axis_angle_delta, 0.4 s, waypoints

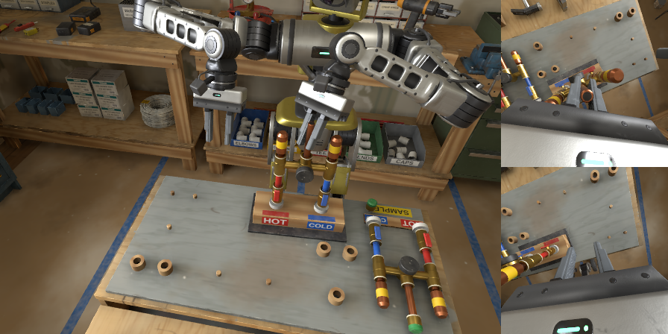R 405 -270 263, 29 -4 -96, -14 -99 0, 35. L 423 -66 283, 37 -28 -89, -61 -79 0, 15. Base. Camera 1016 -125 739, -73 -8 -67, -12 99 0

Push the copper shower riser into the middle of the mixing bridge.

right position: 0.0 0.0 0.1
left position: 0.0 0.0 0.2; rotation: 0.63 0.76 -0.12 0.7; gripper: 0.0
base: 0.0 0.0 0.0
